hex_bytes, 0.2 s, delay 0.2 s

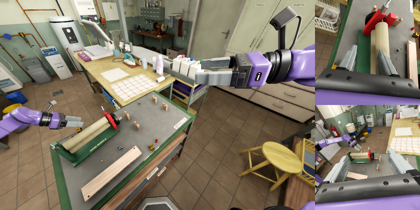R 127 132 277, -88 25 40, 43 5 90, 94. L -456 493 374, 61 68 40, 69 -20 -70, 51. Base. Camera 1502, 0 69 72, 100 0 0

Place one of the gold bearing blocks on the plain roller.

8008008008008008000006D074585B82986F8DA740800800800
